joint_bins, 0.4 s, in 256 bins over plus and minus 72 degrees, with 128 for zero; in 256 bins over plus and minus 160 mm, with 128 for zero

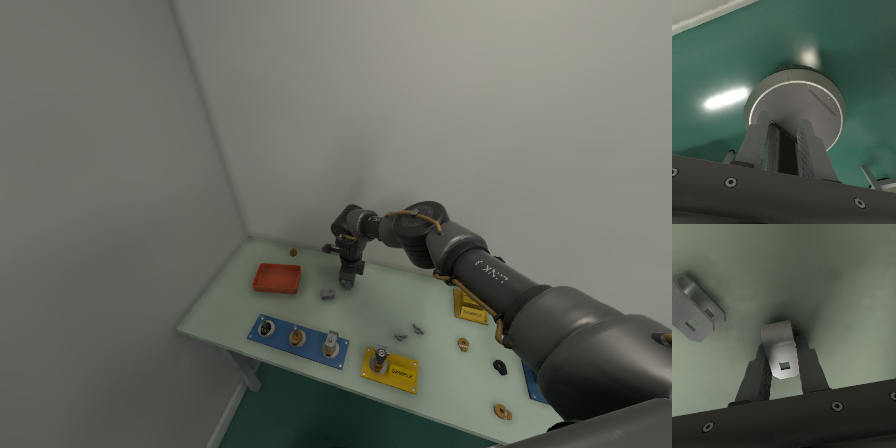R joints 74 3 -118 40 -59 10 -109, 620 -167 14, 0 0 -100, 89 -46 0, 25. L joints -32 16 -17 135 21 -100 -147, 190 260 18, 0 0 -100, 50 -87 0, 30. Torso joints 825. Base. Camera 132 -17 747, 73 -15 -67, -21 -98 0

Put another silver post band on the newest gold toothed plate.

132 134 142 150 118 114 156 1 128 128 128 128 128 128 128 69 128 128 128 128
